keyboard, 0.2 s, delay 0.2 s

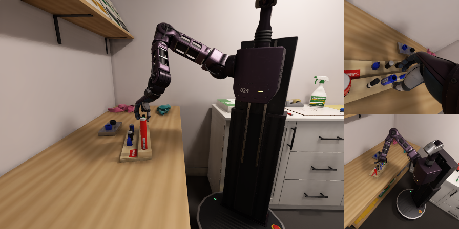R -131 213 698, 0 100 0, -84 0 55, 38, tips 13 13 105, 19 65 106, 5 63 105, -8 34 56, -18 33 50. Base. Camera 1146, 0 27 96, 100 0 0

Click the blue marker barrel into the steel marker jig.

> x5 thumb 0 -7 2 index 0 3 1 middle 1 5 2 little 0 1 1
